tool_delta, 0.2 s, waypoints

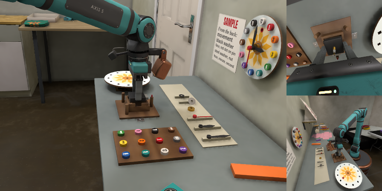R -6 353 814, 0 100 0, -20 0 98, 55. Base. Camera 414, 2 41 91, 100 -5 0

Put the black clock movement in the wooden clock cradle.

R501500506500500500492 B500500500
